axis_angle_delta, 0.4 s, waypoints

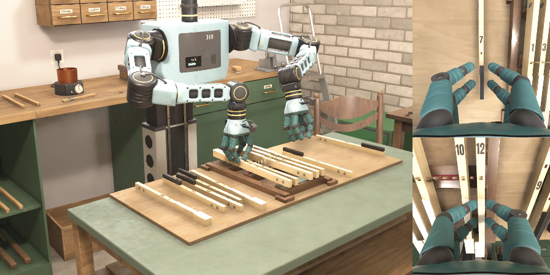R 437 -100 79, 5 -3 -100, 0 -100 3, 11, tips 19 -13 130, 19 14 131, -19 14 131, -19 -13 131. L 471 173 106, 33 -6 -94, 0 -100 6, 22, tips 19 19 131, 19 -19 131, -19 -19 132, -19 19 131. Base. Camera 1696 -1213 652, -76 59 -29, 62 78 -2

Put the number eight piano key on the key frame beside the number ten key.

right position: 0.0 0.1 0.3; gripper: 1.4; thumb: 0.0 -0.2 0.1; index: 0.0 0.2 0.0; middle: 0.0 0.1 0.0; ring: 0.0 -0.2 0.0
left gripper: 2.2; thumb: 0.0 0.0 0.1; index: 0.0 0.0 0.0; middle: 0.0 0.0 0.0; ring: 0.0 0.0 0.0
base: 0.0 0.0 0.0
